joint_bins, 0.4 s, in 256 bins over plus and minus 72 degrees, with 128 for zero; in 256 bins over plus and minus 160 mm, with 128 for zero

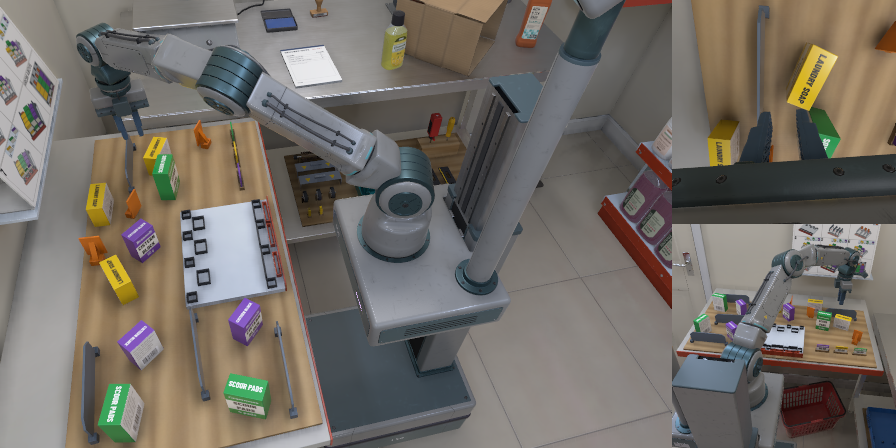R joints 15 54 -39 58 31 77 31, 612 -356 148, -1 0 -100, -98 -18 1, 24. Torso joints 534. Base. Camera 379 640 918, -18 -62 -77, -97 23 4

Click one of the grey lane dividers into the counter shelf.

133 141 129 109 132 132 144 56 128 128 128 128
